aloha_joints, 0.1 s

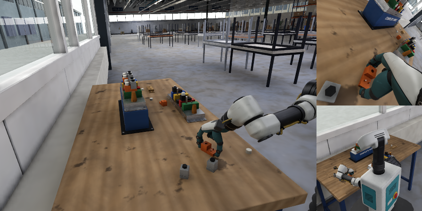R joints 36 -4 51 -43 -80 82, 580 -295 896, 1 -5 -100, 27 -96 5, 58, tips 15 9 124, 23 82 126, 6 82 126, -10 40 66, -22 40 59. Torso joints 448. Base. Camera 978 214 1327, -34 -86 -37, -92 38 -4
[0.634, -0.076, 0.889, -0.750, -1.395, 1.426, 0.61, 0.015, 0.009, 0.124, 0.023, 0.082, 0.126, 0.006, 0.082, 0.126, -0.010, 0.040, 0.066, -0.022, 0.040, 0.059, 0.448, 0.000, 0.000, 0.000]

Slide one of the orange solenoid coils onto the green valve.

[0.633, -0.076, 0.884, -0.755, -1.391, 1.430, 0.42, 0.015, 0.020, 0.124, 0.023, 0.078, 0.126, 0.006, 0.083, 0.126, -0.010, 0.040, 0.066, -0.022, 0.040, 0.059, 0.448, 0.000, 0.000, 0.000]
